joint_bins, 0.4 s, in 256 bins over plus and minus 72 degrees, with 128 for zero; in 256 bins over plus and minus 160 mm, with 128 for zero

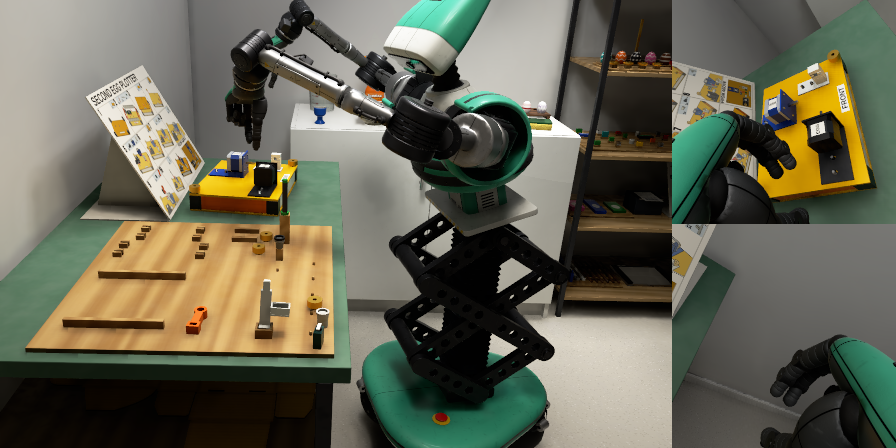R joints 137 86 -86 112 -102 96 -136, 483 -419 1054, 0 0 -100, 92 -39 0, 26, tips 15 26 124, 24 68 125, 7 67 125, -10 40 66, -22 39 59. L joints 123 42 -85 78 128 -84 -47, 562 122 1033, 0 -1 -100, -3 100 -1, 34, tips 15 -22 125, 24 -71 125, 7 -71 125, -10 -40 66, -21 -39 60. Torso joints 139. Base. Camera 684 1410 1378, -21 -90 -38, -98 21 3

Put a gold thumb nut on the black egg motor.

128 128 128 128 128 128 128 70 128 128 128 128 128 128 128 128 128 128 128 128 128 128 128 126 151 133 134 124 120 126 89 128 128 128 128 128 128 128 128 128 128 128 128 128 128 128 128 128 128 128
